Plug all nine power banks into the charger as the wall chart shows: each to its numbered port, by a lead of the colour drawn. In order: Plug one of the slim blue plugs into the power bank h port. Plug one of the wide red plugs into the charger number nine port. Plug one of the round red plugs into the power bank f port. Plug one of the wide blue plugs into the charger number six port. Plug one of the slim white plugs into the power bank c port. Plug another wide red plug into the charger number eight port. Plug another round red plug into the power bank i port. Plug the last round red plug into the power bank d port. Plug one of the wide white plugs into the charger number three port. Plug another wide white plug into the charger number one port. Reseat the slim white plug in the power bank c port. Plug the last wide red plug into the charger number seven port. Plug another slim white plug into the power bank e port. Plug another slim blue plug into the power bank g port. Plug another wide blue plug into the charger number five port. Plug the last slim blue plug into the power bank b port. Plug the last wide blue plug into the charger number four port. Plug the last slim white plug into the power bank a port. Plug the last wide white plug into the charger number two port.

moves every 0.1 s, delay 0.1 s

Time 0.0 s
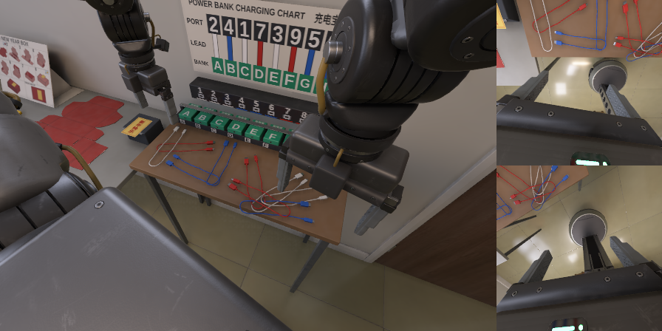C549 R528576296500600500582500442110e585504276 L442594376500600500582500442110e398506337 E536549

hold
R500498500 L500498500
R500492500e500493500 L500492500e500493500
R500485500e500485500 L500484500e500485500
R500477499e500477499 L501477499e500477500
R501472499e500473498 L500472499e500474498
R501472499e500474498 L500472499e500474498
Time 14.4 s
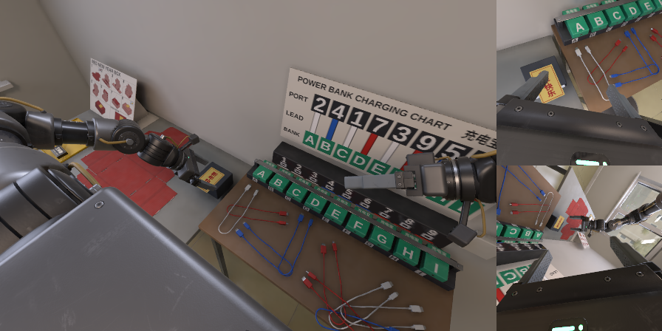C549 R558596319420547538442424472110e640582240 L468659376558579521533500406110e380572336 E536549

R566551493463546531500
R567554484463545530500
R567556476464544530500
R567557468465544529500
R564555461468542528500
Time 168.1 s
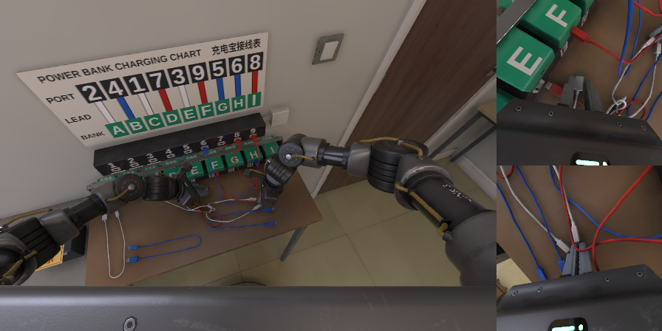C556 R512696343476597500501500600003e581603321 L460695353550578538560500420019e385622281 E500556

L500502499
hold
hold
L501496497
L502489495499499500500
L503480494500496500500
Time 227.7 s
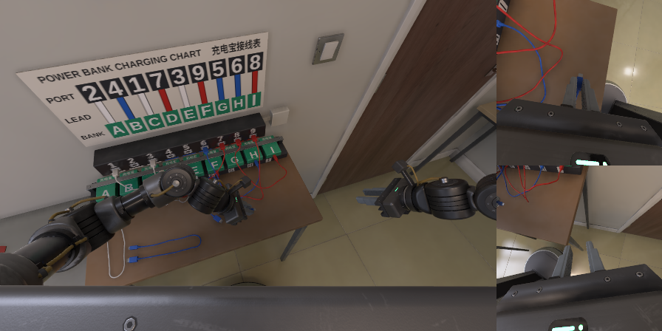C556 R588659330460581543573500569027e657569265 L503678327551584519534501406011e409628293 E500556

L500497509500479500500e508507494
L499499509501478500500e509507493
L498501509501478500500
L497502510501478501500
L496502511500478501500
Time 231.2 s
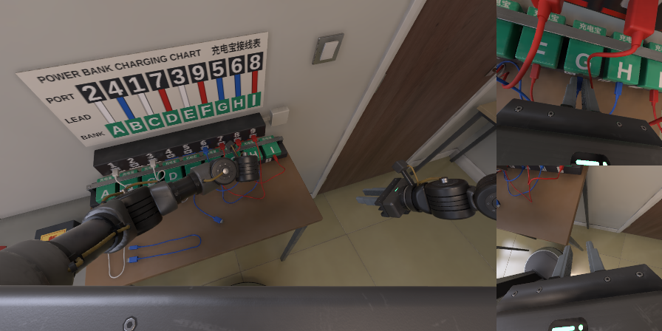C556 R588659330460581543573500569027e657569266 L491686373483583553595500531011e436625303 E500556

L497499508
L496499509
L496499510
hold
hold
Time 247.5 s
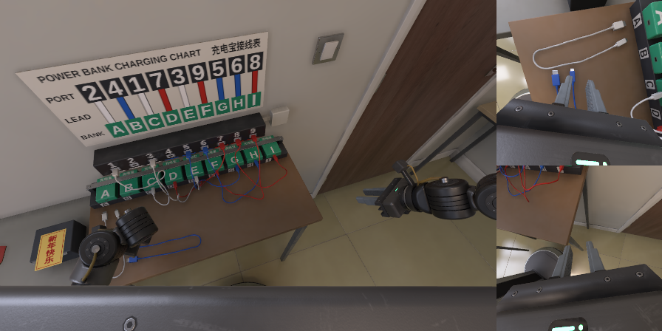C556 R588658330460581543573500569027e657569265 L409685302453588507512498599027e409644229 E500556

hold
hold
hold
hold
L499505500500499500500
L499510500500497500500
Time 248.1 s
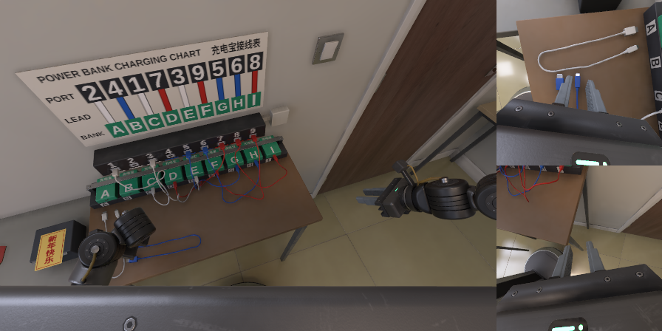C556 R588658330460581543573500569027e657569265 L407687300453588503507500600027e409644228 E500556

L499515500500497500500
L499516500500497500500
L499515500
L500511500
hold
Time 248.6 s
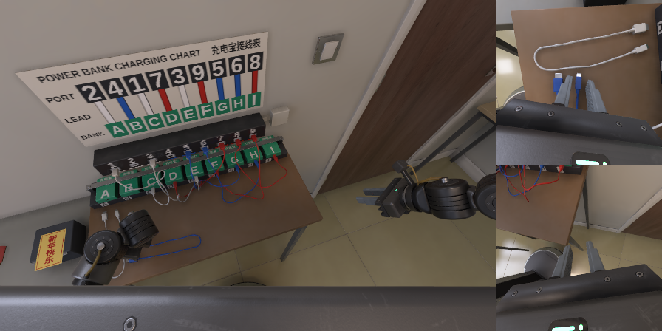C556 R588658330460581543573500569027e657569265 L406694300453588501502500600027e405643230 E500556

L500502500
hold
L500500500500499500473
hold
hold
hold
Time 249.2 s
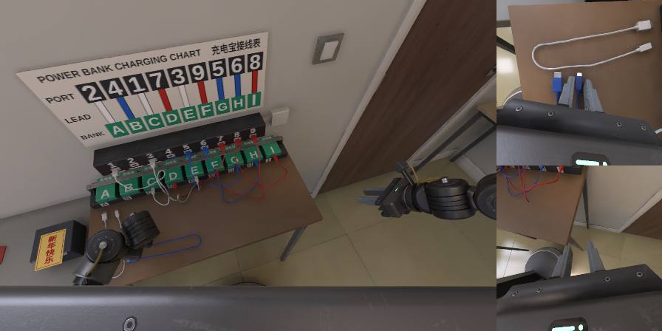C556 R588658330460581543573500569027e657569265 L406695300453588501501500600012e405643231 E500556

hold
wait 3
L499493501501503499500
L499485502502506498500
L498480505502510498500
L498481507501514498500
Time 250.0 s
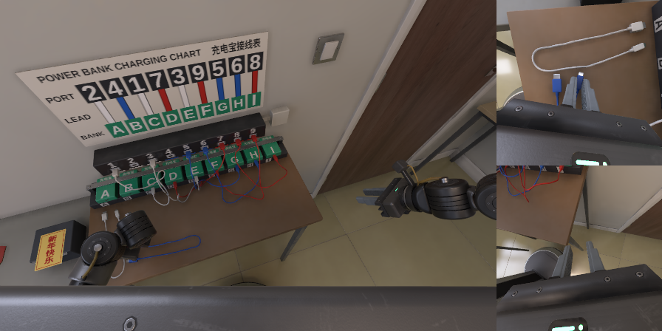C556 R588658330460581543573500569027e657569265 L406691301455589506509498600011e406643228 E500556

L498486511501518499500e502500495
L497491514501520499500e497498498
L497494515500521500500
L496495516500521500500
L497495516500521500500
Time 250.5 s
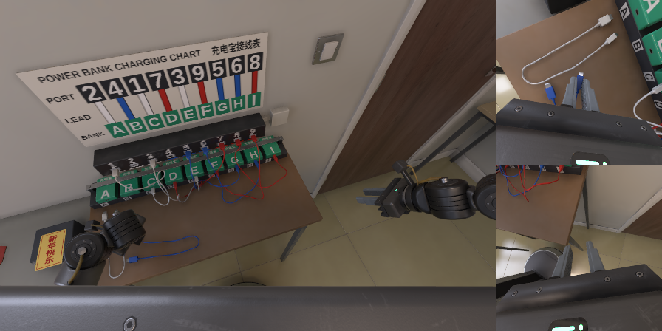C556 R588659330460581543573500569027e657569265 L405686307460590519537497593011e405642227 E500556

L496495516501521500500
L496495516501522499500
L496495515500522500500
L496496515500521500500
L496495516500521500500
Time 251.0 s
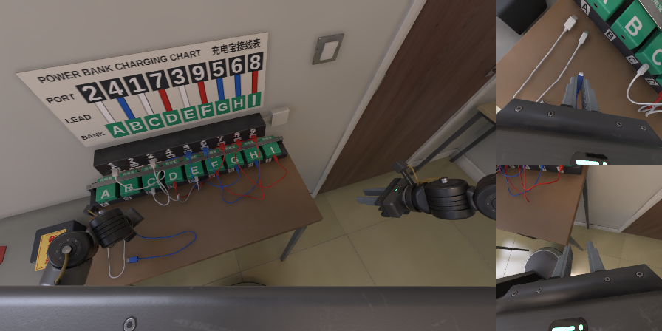C556 R588659330460581543573500569027e657569266 L403684315470590532568497573011e403641227 E500556

L495496518500520500500
L496498520500519500500
L493499524501517502500
L493503527501515502500
L490506530501513502500
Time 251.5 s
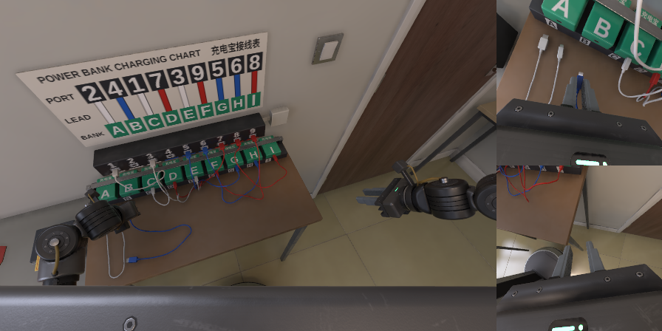C556 R588659330460581543573500569027e657569265 L400683325480589541588497548011e411645232 E500556

L490508531501512502500
L492506527501510502500
L494504522501508502500
L498502512
hold
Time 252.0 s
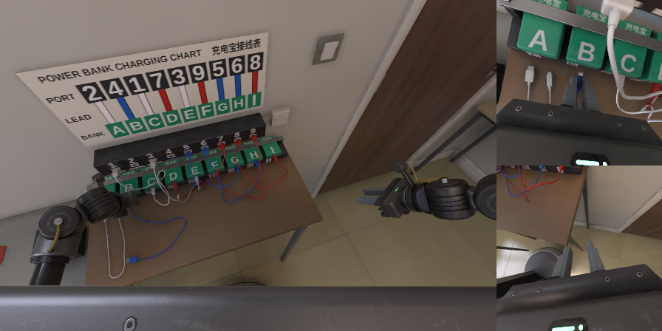C556 R588659330460581543573500569027e657569265 L397686338485588545595500532011e396640240 E500556

L500500500
hold
hold
L499500502
L498500505
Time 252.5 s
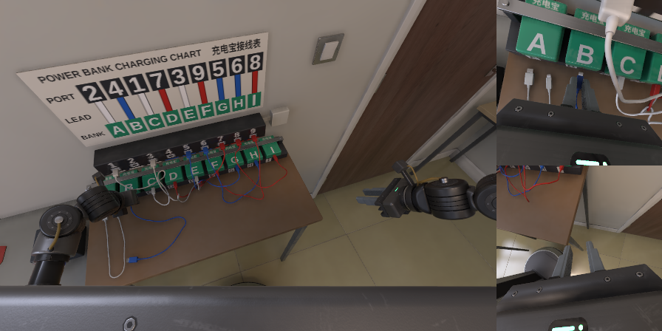C556 R588659330460581543573500569027e657569266 L397686338485588545595500532011e395639241 E500556

L498500506
L498500506
L498500505
L498500505
L498500506
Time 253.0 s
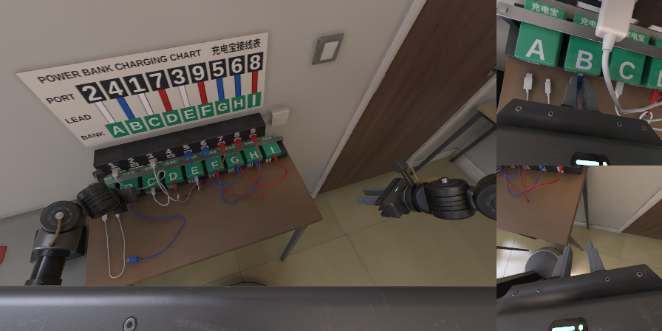C556 R588659330460581543573500569027e657569266 L396686341485588545595500532011e395639244 E500556

L497500508
L497500510
L496500510
hold
L497500506501500500500
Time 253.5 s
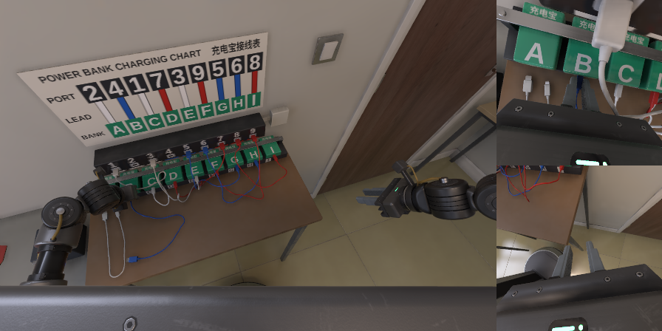C556 R588659330460581543573500569027e657570266 L395686343485589544595500531011e395639247 E500556

L499500502
L500500497
hold
L501500497
hold
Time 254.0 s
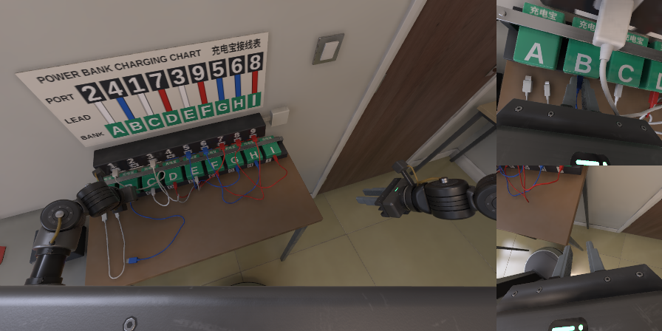C556 R588659330460581542573500569027e657569265 L396686341485588545595500531011e395639244 E500556

hold
hold
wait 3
L501500497499500500518
hold
hold
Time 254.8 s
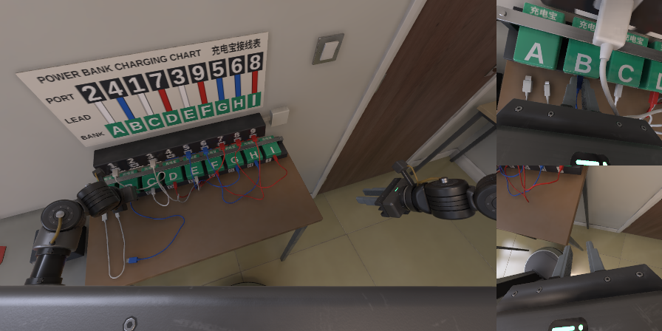C556 R588659330460581543573500569027e657569265 L396686341485588545595500531011e395639244 E500556

hold
hold
hold
L500499499501500500500
L502494493502499501500
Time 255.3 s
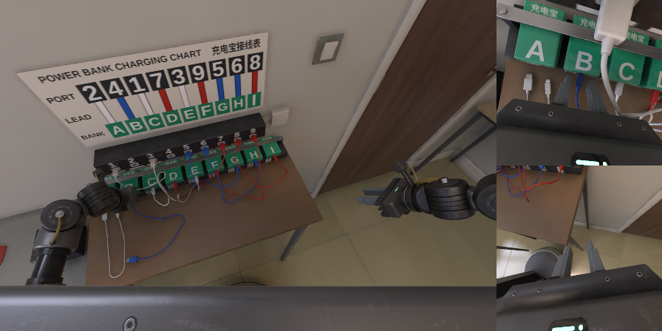C556 R588659330460581543573500569027e657569266 L396686341485588545595500531029e395639244 E500556

L504490486504497502500
L506488480504494502500
L507489476504491501500
L507492476503487500500
L507495475501484500500
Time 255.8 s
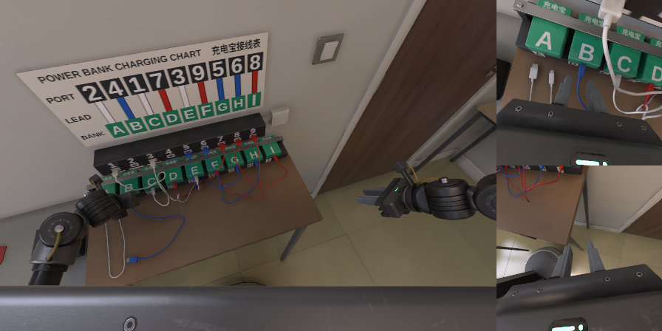C556 R588659330460581543573500569027e657569266 L398681333479585548592500540029e393638232 E500556

L507498476499482499500
L507499476499481498500
L506500476499481498500
L505499476499480498500
L506499476499480498500
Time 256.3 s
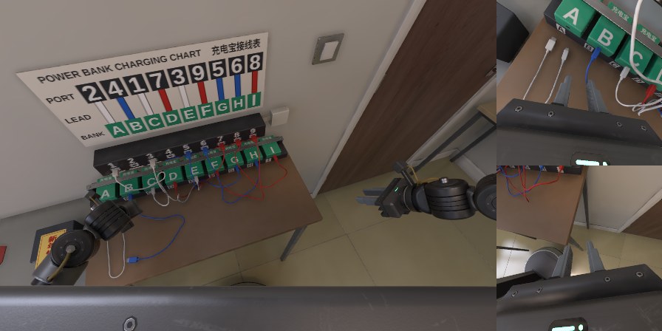C556 R588659330460581543573500569027e657569266 L401680321467586539575499566029e384632231 E500556

L507501476500480498500
L506502475500481499500
L506505474499481499500e499500502
L506506474499480500500e504504500
L507508473499480500500
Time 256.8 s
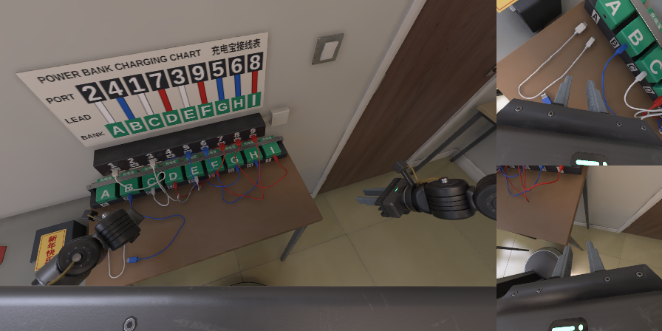C556 R588659330460581543573500569027e657569265 L405681309459587526549497587029e381630233 E500556

L506509474499480501500
L507510473499480501500
L506509474499481501500
L505508476499483501500
L504508479499485500500
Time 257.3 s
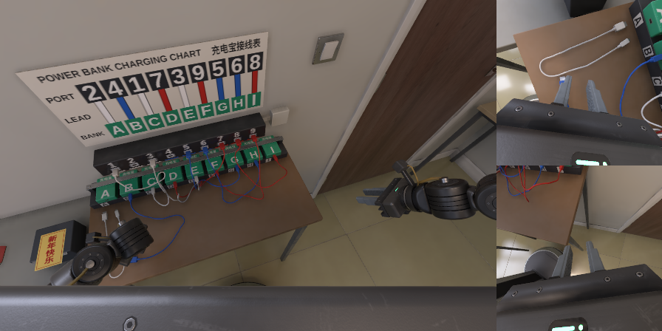C556 R588658330460581543573500569027e657569265 L407685297452587511521499598029e383632232 E500556

L503505485499489500500
L502503492
hold
hold
hold
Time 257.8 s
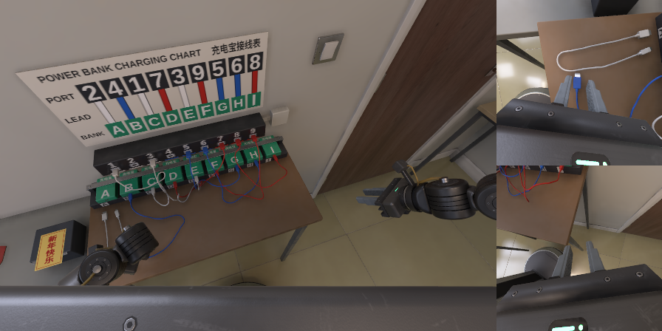C556 R588658330460581543573500569027e657569266 L409687291450587503505500600029e386633231 E500556

L499505500500499500500
L499510499
L500515499
L500516500
L500514501500499500500
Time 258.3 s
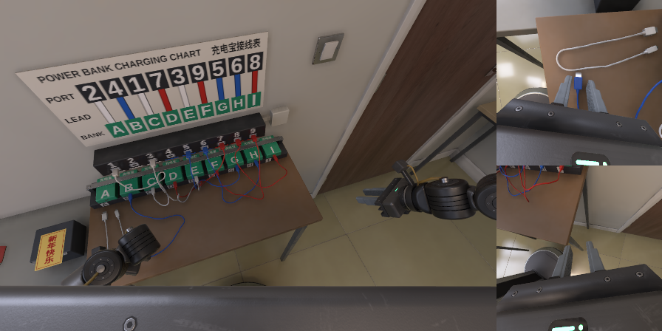C556 R588658330460581543573500569027e657569266 L409691291450587502504500600029e386633231 E500556

L500511500
L500506500
hold
hold
L500500500500500500471
hold
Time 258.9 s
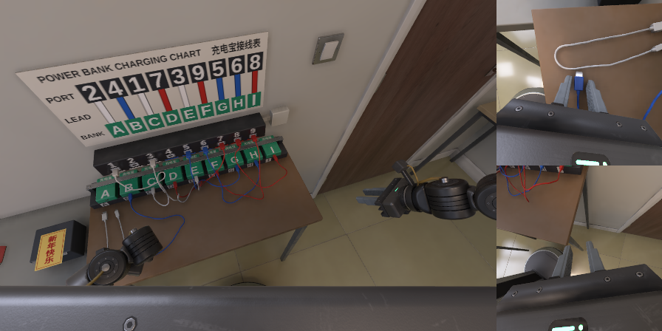C556 R588658330460581543573500569027e657569266 L408695291450587502503500600029e386634232 E500556

hold
hold
hold
hold
L501492501500504498500
L503483502500508496500
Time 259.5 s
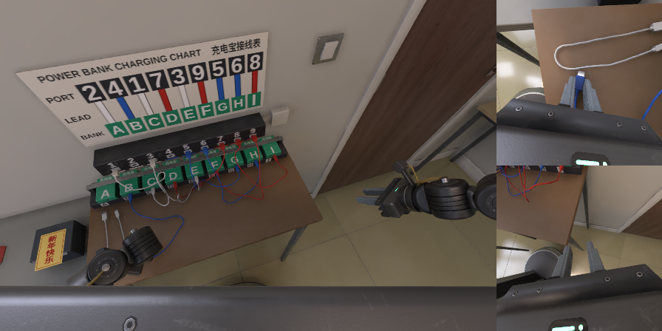C556 R588658330460581543573500569027e657569265 L408695291450587502503500600016e386634232 E500556

L507475508500512495500
L511472514501515495500
L517471524502518497500
L522472530502519498500
L526473535503520499500
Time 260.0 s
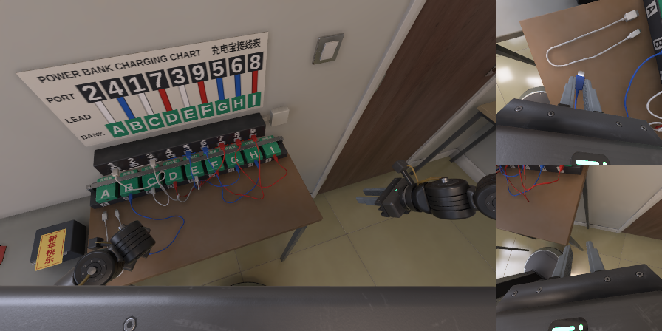C556 R588658330460581543573500569027e657569266 L413684296458590512524498597016e386633230 E500556

L527474536503520499500
L527474537503521499500
L528474537503520498500
L527474537503520498500
L526474537504520498500
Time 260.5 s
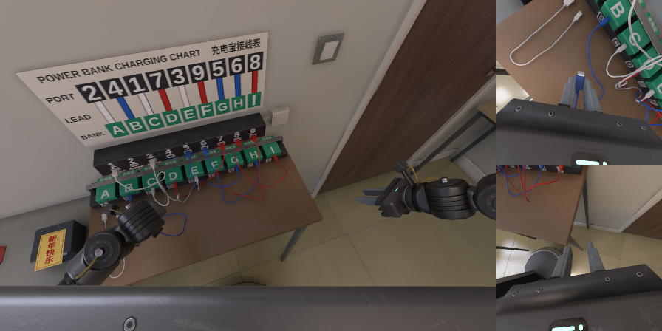C556 R588658330460581543573500569027e657569266 L427670315468590531558492581016e396639243 E500556

L526474537503520498500
L525475537503520498500
L521479536502519499500
L516483535502517501500
L508490535501514503500
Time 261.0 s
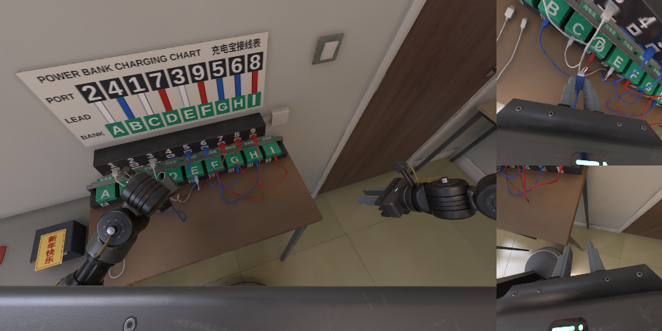C556 R588658330460581543573500569027e657569265 L438659332482589542579488560016e407643251 E500556

L501497535501512504500
L496503534500510505500
L494504532500509505500
L493504532500509506500
L494504531500509505500
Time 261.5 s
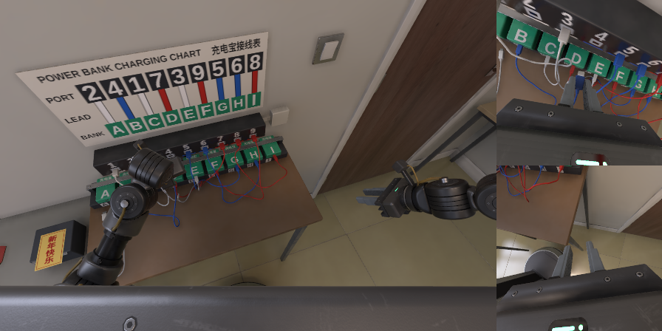C556 R588658330460581543573500569027e657569265 L439657348485588546590493542016e414644262 E500556

L495503526500508505500
L496502520501506503500
L497501512501504502500
hold
hold
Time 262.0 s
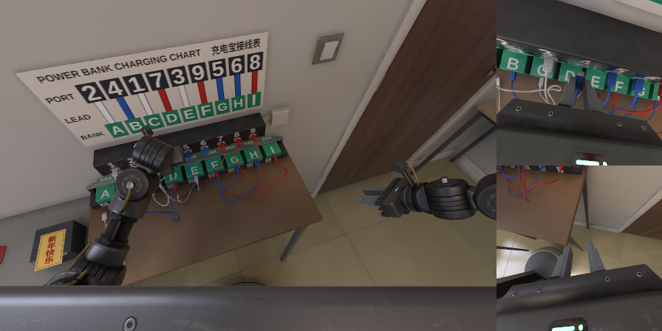C556 R588659330460581543573500569027e657569265 L436659360485587548595500531016e417642268 E500556

hold
hold
hold
hold
L499500502
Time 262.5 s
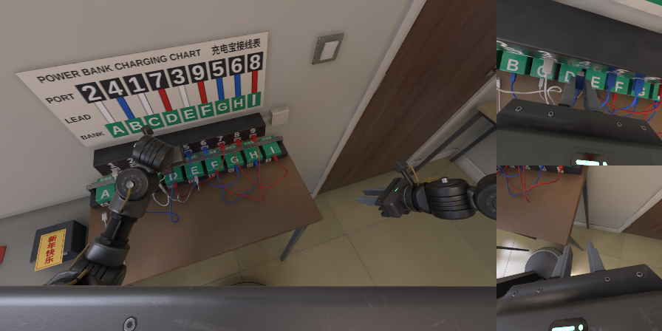C556 R588658330460581543573500569027e657569265 L436659360485586548595500531016e417642269 E500556

L499500504
L498500506
L498500506
L498500505
L499499505
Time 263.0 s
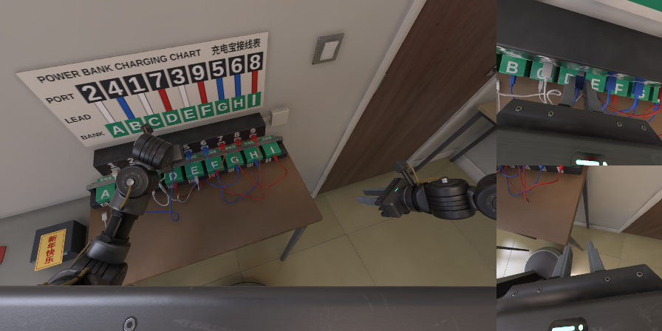C556 R588658330460581543573500569027e657569265 L436659362485587548595500531016e418642270 E500556

L498500507
L497500509
L496500510
L496500510
hold
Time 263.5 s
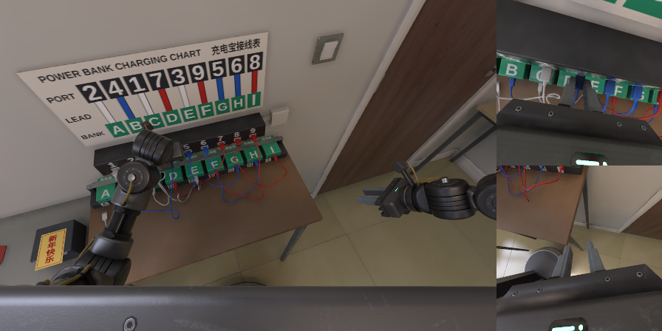C556 R588658330460581543573500569027e657569266 L435659365485587547595500531016e419642273 E500556

L498500505
L499500501
L500500498
L500500497
hold
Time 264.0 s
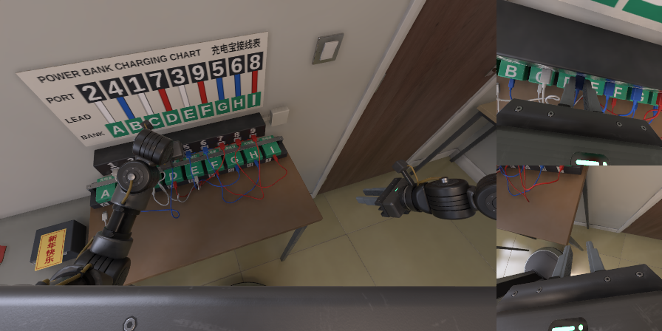C556 R588658330460581543573500569027e657569265 L435659365485587548595500531016e419642272 E500556

hold
L501500497499500500515
L501500497499500500511
hold
hold
